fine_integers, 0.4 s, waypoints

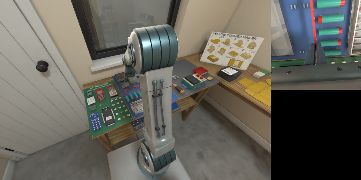R 494 -42 69, 1 -2 -100, -100 -8 -1, 3. Base. Camera -2 120 586, 64 -25 -72, -37 -93 0
49389,-4174,6894,23021,-21278,271,315,0,0,0

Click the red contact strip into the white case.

39979,-5909,6999,22803,-21073,592,15,-23,0,3
